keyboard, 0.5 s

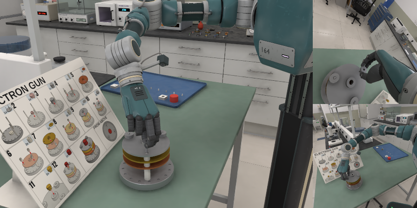R -25 381 637, 0 100 -1, 42 -1 -91, 16, tips 14 31 124, 23 61 125, 6 64 125, -10 43 56, -22 42 51. Base. Camera 523, 0 41 91, 100 1 0

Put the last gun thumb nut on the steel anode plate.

> f11 w1 x15
